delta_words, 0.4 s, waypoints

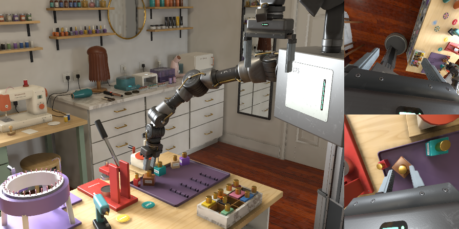R -122 778 1720, -18 97 17, 68 0 73, 40. L 253 157 989, 0 100 0, -74 0 68, 110. Base. Camera 881, 0 28 96, 100 1 0

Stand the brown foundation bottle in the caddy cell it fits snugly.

R right 1 down 39 tipleft 1 L right 0 B500500500
